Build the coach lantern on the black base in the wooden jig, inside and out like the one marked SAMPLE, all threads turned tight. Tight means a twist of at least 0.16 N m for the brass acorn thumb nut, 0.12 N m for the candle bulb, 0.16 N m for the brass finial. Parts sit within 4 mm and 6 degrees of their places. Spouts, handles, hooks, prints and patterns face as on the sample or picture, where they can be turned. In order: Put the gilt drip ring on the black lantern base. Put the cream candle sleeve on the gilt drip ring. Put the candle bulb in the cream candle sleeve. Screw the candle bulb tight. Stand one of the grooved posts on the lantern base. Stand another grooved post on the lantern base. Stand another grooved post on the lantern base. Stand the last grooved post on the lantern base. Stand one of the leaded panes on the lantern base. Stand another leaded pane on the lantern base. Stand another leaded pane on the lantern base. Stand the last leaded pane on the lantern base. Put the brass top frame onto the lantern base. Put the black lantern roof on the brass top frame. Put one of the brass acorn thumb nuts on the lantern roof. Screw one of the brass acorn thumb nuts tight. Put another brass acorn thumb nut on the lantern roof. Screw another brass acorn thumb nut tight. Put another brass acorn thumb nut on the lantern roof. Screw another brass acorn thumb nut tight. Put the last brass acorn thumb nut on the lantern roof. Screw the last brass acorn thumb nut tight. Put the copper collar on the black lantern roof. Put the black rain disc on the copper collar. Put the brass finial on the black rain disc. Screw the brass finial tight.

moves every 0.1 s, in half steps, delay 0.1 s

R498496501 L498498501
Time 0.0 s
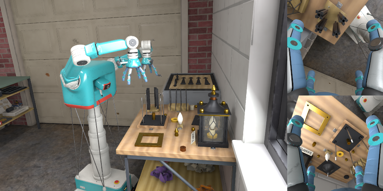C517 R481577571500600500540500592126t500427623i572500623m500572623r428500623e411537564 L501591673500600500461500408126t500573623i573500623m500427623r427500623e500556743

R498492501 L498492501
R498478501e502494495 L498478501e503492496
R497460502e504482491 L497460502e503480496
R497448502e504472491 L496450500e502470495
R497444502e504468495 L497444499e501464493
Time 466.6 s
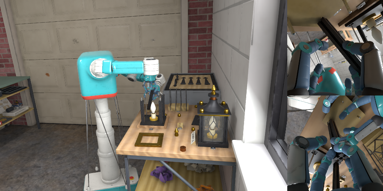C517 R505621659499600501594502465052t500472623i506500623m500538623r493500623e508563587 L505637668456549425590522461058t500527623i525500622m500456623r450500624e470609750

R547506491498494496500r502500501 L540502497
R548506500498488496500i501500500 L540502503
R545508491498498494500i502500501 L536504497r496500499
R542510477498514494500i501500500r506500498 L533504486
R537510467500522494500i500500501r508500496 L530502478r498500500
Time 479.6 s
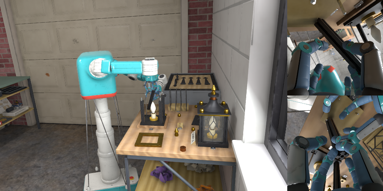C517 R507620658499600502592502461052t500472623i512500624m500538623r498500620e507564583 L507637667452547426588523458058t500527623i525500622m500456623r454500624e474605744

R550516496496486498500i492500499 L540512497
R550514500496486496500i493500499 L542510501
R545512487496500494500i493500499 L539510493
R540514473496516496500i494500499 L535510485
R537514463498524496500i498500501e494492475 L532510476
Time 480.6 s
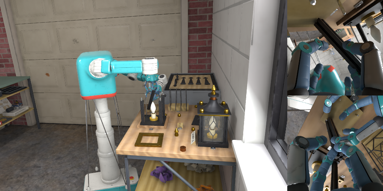C517 R508621659498600502594502466052t500472623i506500623m500538623r496500621e508562584 L507637667452547426588523458058t500527623i525500622m500456623r452500624e473605743

R545514487498502496500i503500499 L539510493
R540514475498516496500i505500500 L535510485
R537514465498522496500i506500501 L532510474
R535512461498522496500i505500504 L530510470
R540512471496510496500i497500501 L532510476
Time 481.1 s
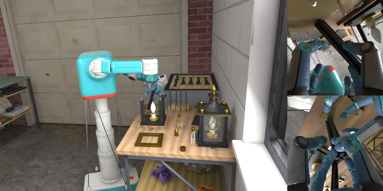C517 R508621658499600502593502463052t500472623i511500622m500538623r498500620e508562584 L507637667452547426587523458058t500527623i525500622m500456623r453500624e473605743

R547516487496494496500i492500499 L537510487
R550516498496486496500i492500499 L540512497r499500500
R550514498496488496500i493500499 L544510501
R545514485496502496500i493500499 L541510493
R540514473496516496500i497500501 L535510483
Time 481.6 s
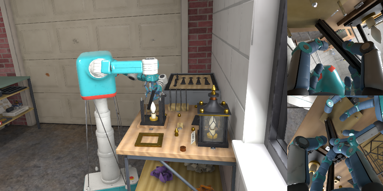C517 R508621659499600501596502471052t500472623i504500622m500538623r495500621e508563586 L507637667452548427587523457058t500527623i525500622m500456623r451500625e474605743

R537516463496522498500i500500501 L532510476
R533516456498522498500i503500501 L530510470
R539518467496510496500i504500500 L534512478
R517506489502500502500i505500500 L515506491502500502500
Ri503500499
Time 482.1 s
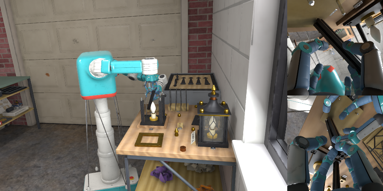C517 R508620658499600502593502462052t500472623i509500624m500538623r497500620e507562583 L507637667452546426588522457058t500527623i525500622m500456623r453500624e474605743

Ri499500498 L517504489r499500500
Ri497500498
Ri494500499
R519504491498502498500i492500499
R521504492 L517502491508492507500
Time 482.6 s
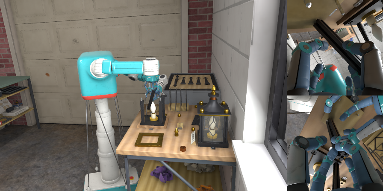C517 R508621658497600504593505462052t500472623i509500623m500538623r498500620e507563583 L507637667450546427587521455058t500527623i525500622m500456623r453500624e473606744

R525508488496500496500i493500499 L519502491514490507500
R529510484494500496500i492500498 L523502492518490507500
R533512482494500496500i493500497 L525504490518490507500
R538514481494500496500i495500497 L529504488518490507500
R542516479i499500498 L531506488519488507500
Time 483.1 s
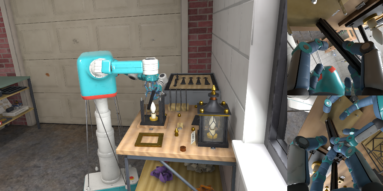C517 R508620658498600503594503465052t500472623i505500624m500538623r495500621e508562584 L507636667451551429587525458058t500527623i525500622m500456623r453500624e474604744

R547516485494496494500i503500499 L533508492r499500500
R551516494494490494500i505500500 L536508497511490509500
R549514490496498496500i506500501 L535508493
R544512477498512496500i506500502 L531508484
R541512467498522494500i503500502 L528510474
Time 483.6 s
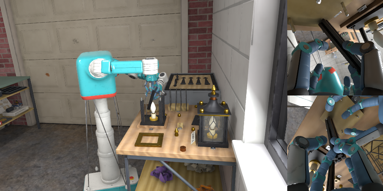C517 R508621659498600500595502469052t500472623i506500621m500538623r495500621e508563587 L508636668451554431587527459058t500527623i525500622m500456623r452500625e475602743

R537512459498524494500i501500502 L524508468
R539514465498512496500i496500501 L524508472
R546516479496496498500i492500499 L529510482
R551516492494488496500i492500499 L529512490r497500500
R552516498494486496500i492500499 L530510496
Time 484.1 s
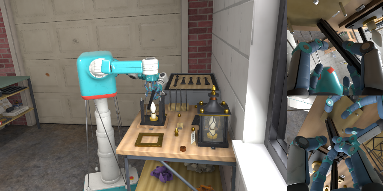C517 R508620658498600502594502466052t500472623i506500623m500538623r497500621e508562584 L508636668451552430587527459058t500527623i525500622m500456623r455500625e475602743

R549516490496498496500i495500500 L531510492
R542514475498512494500i500500501 L527508484
R539516463498522494500i504500500 L524508476
R535516455498526496500i507500501r505500498 L520510467
R537516463496514496500i507500500 L522510472510490507500
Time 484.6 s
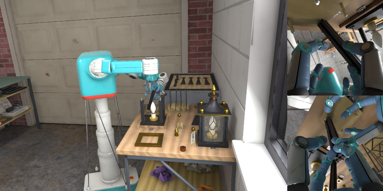C517 R508620658498600502593502463052t500472623i507500624m500538623r496500621e508562585 L508636668451553431587527459058t500527623i525500622m500456623r455500625e475602743

R544518479494498496500i505500500 L525510482
R551516492494488496500i500500499 L529512490
R552514500496484496500i498500501 L532512496r498500500
R549512492498496494500i494500500 L531510492
R544512477498512494500i493500500 L527510484
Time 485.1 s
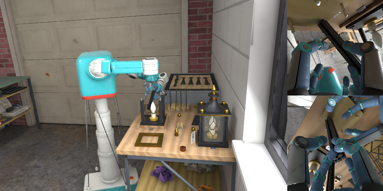C517 R509621659498600500596502472052t500472623i507500622m500538623r495500621e508563586 L508636668451553431587528460058t500527623i525500622m500456623r454500625e475602743

R539512467498522494500i499500502 L524510476
R535514457496524496500i500500502 L520510467
R539516463496514496500i500500501 L522510472
R544518477496498496500 L525512482r499500500
R549518490496488496500i495500497 L529512490
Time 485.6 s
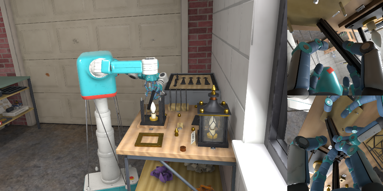C517 R508620658499600502593502463052t500472623i508500625m500538623r498500620e507562583 L508636667451552430587528460058t500527623i525500622m500456623r456500625e475602743

R552518498494486496500i495500496 L532512496
R549516490496496496500i497500497 L531510492
R544512475498512494500i500500499 L527510484
R539512465498522494500i501500500 L524510476
R535512457496526496500i501500502 L520510467
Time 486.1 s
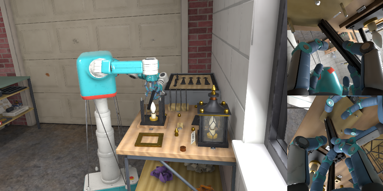C517 R509621658499600501594502467052t500472623i507500622m500538623r497500621e508563585 L508636668451553431587528460058t500527623i525500622m500456623r454500625e476602743

R539514463496514496500i498500501 L522510472
R546516479496498496500i492500499 L525512482
R551518492496488496500i492500499 L531514490r498500500
R552516498494486496500i492500499 L534512497
R547514487494498496500i494500499 L533512492
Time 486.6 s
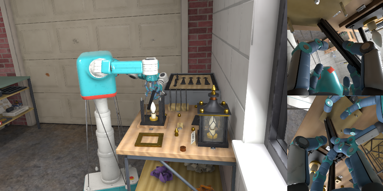C517 R509621659498600502595502469052t500472623i505500623m500538623r496500621e508563585 L508636668451553431587528459058t500527623i525500622m500456623r455500625e475602743

R542514473496514496500i498500500 L529512484
R537516463498522496500i501500499 L526512476
R533516454496524494500i505500500 L522510468
R537518463496514496500i507500500 L524512472
R546518479496498496500i502500499 L529514482
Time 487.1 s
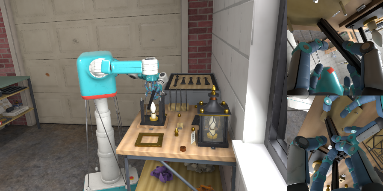C517 R508620657499600502592502462052t500472623i511500625m500538623r498500620e507563583 L508636667451553431587527459058t500527623i525500622m500456623r457500624e475602743

R551518492496488496500i496500497 L533514490
R552514500494486496500i494500498 L536512497
R549512492496498496500i493500499 L535510493
R544512477498512494500i493500499 L529510482
R539514465498522494500i499500502 L526510474
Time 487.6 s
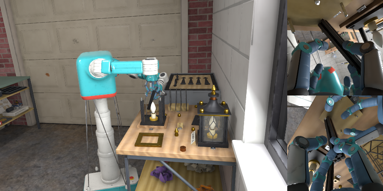C517 R509621659498600501595502470052t500472623i505500622m500538623r495500621e508563586 L508636668451553431587528459058t500527623i525500622m500456623r454500625e476601743

R535514457496524496500i501500502 L524512468
R537516463496514498500i501500502 L524512472
R544518477494498498500 L529514482
R549520490494488496500i494500498e505494518 L533514490r498500500
R550518498496486496500i494500498e505494518 L534514499r499500500
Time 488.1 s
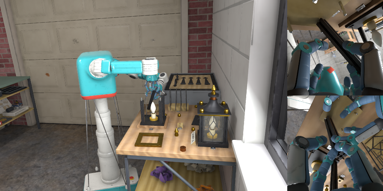C517 R509620658498600502594502466052t500472623i507500624m500538623r498500620e508563584 L508636667451552431587527459058t500527623i525500622m500456623r456500624e476602743

R547516489496496496500i496500498e502502506 L535512495
R542516475496512496500i499500499 L529512484
R537516465496522496500i502500500 L526512476
R533514456498526496500i503500501 L524512468r501500500
R537516463498514496500i502500501 L526512472
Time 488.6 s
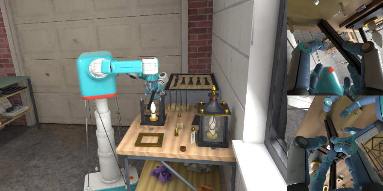C517 R509620658498600501593502464052t500472623i508500623m500538623r497500621e508562585 L508636667451553431587527459058t500527623i525500622m500456623r455500624e476602743

R544518479496498496500i498500500 L529512482r499500500
R547518483494494496500i493500499 L529514486
R546516481i492500499
Ri493500499
Ri493500499
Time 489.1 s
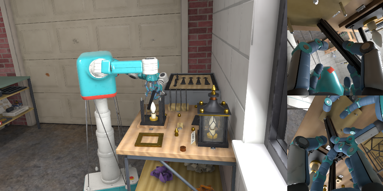C517 R509620658499600502594502466052t500472623i506500623m500538623r496500621e508562584 L508636667451553431587527459058t500527623i525500622m500456623r455500624e476602743

Ri497500499
R536514479496506500500i499500499 L523508486509490509500
R525508482500506504500i499500499 L513504489509490511500
R515502489501504508500 L503502492509490511500
R506498494501504510500 L494498494509490511500r499500500
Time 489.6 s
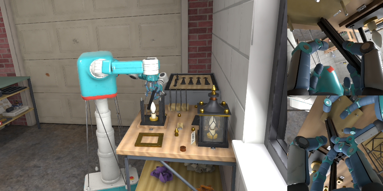C517 R509620658495600503594506465052t500472623i507500624m500538623r496500621e508562584 L508636668451552431587530461058t500527623i525500622m500456623r456500624e475603744

R502498496505504516500 L491500491
R503502492510502525500i498500500 L491504487506496506500
R507504490510500523500 L497506484
R511506491 L505508484r499500500
R513506493 L509506489
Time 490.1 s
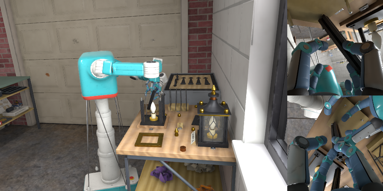C517 R509620658478597509591524465052t500472623i507500624m500538623r497500621e507566582 L506636667451551430587534463058t500527623i525500622m500456623r458500624e474605747

Ri499500499 L509506489
hold
Rr501500500
Ri501500500m500497501 Lr499500500
Rm500496501
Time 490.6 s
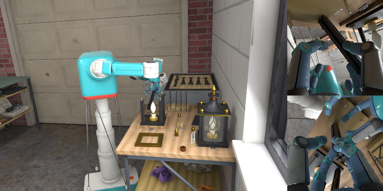C517 R509620658478597509591524466052t500472623i506500624m500538623r497500620e507566582 L506636667451551430587533463058t500527623i525500622m500456623r458500624e474604746

Rm500496501r500500499
Rm500495501
Rm500494500r499500500
Rm500494500 Lr499500500
Rm500493500
